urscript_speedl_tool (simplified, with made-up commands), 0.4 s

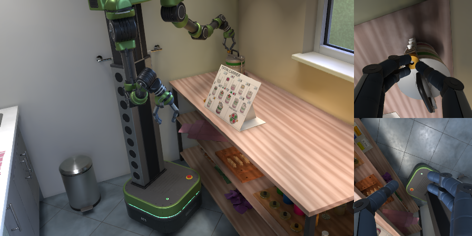R -122 750 1458, -1 100 0, -100 -1 2, 48, tips 0 -33 146, 12 32 146, -12 32 147. L 351 768 2664, -1 100 -1, 100 1 -1, 6, tips 0 13 145, 12 -11 146, -12 -11 145. Base. Camera 1762, -4 45 89, 100 9 0

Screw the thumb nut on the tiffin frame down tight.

right: speedl(in_tool([0.002, 0.001, 0.001, 0.00, 0.00, 0.00]), a=5)
right: rq_move(157)
right: set_thumb([0.000, 0.000, 0.000])
right: set_index([0.000, 0.000, 0.000])
right: set_middle([0.000, 0.000, 0.000])
left: speedl(in_tool([0.000, -0.003, 0.006, -0.01, 0.02, -1.59]), a=5)
left: rq_move(241)
left: set_thumb([0.000, 0.000, 0.000])
left: set_index([0.000, 0.001, 0.003])
left: set_middle([0.000, -0.001, 0.003])
set_base([0.000, 0.000, 0.000])
